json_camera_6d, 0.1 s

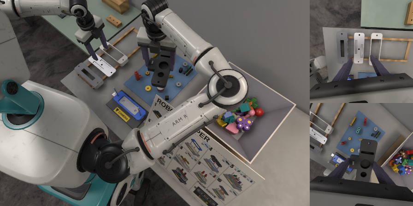R 19 -150 798, 7 43 90, 96 21 -18, 88. L -265 -249 986, 7 42 90, 53 -78 33, 70. Base. Camera 900, -7 -42 -90
{"right": {"position": [0.019, -0.150, 0.798], "rotation": [0.261, -0.881, 0.395, 0.963, 0.206, -0.175], "gripper": 0.088}, "left": {"position": [-0.265, -0.249, 0.986], "rotation": [-0.848, -0.452, 0.276, 0.525, -0.785, 0.329], "gripper": 0.070}, "base": [0.000, 0.000, 0.000]}

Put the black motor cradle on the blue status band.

{"right": {"position": [-0.020, -0.138, 0.814], "rotation": [0.018, -0.905, 0.424, 0.998, -0.011, -0.066], "gripper": 0.078}, "left": {"position": [-0.265, -0.249, 0.986], "rotation": [-0.848, -0.452, 0.276, 0.525, -0.785, 0.329], "gripper": 0.070}, "base": [0.000, 0.000, 0.000]}
